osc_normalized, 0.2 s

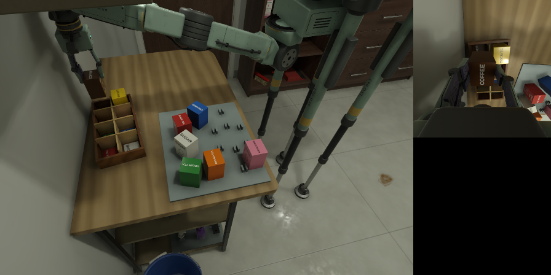R 884 -46 981, 0 0 -100, -100 -3 0, 49. Base. Camera 681 687 1410, -17 -64 -75, -97 26 1

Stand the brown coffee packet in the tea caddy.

[0.030, -0.026, -0.046, -0.009, 0.001, 0.086, 0.20, 0.000, 0.000, 0.000]
